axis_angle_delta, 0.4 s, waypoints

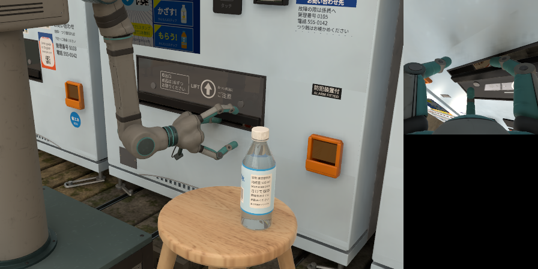R 617 -195 83, 93 -38 0, 19 47 86, 100, tips 0 -60 179, 51 30 179, -52 30 179. Camera -498 -971 553, 74 58 -35, 62 -79 0

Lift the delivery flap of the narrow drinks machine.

position: 0.9 0.0 3.6; rotation: -0.27 -0.96 -0.01 2.5; gripper: 10.0; thumb: 0.0 0.0 0.0; index: 0.0 0.0 0.0; middle: 0.0 0.0 0.0
